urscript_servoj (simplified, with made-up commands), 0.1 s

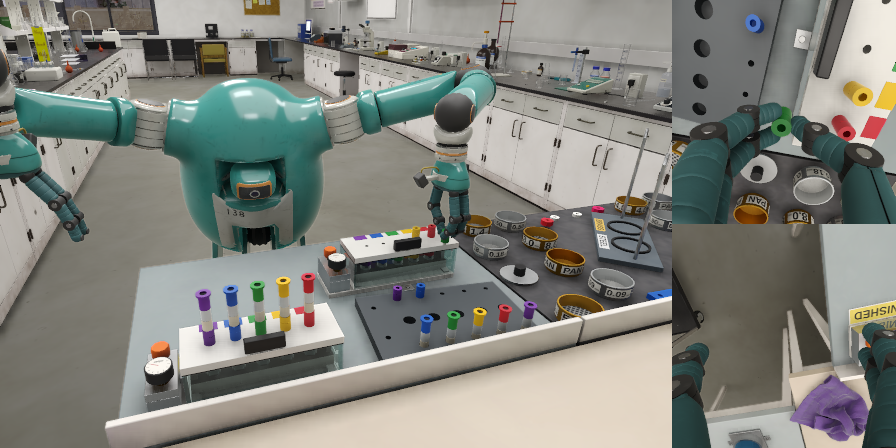R joints 117 76 -66 82 101 -107 -55, 553 -316 237, 1 0 -100, 0 100 0, 126, tips 0 -75 146, 12 74 147, -12 74 147. L joints 115 109 -84 119 -77 84 -127, 418 394 132, 5 2 -100, -96 -29 -5, 5, tips 0 13 145, 12 -10 147, -12 -10 147. Torso joints 389. Camera 1217 45 527, -90 14 -41, 15 99 1
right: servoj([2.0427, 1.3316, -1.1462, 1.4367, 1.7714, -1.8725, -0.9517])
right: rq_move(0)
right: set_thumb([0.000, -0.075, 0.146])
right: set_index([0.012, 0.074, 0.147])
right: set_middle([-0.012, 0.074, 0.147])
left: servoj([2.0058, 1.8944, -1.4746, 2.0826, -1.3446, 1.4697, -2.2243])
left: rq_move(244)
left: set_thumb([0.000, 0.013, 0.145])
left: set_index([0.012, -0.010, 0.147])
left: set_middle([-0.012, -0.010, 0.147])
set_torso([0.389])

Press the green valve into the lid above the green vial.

left: servoj([2.0510, 1.8963, -1.4021, 2.2297, -1.2905, 1.5265, -2.1202])
left: rq_move(255)
left: set_thumb([0.000, 0.002, 0.140])
left: set_index([0.012, -0.001, 0.143])
left: set_middle([-0.012, -0.002, 0.143])
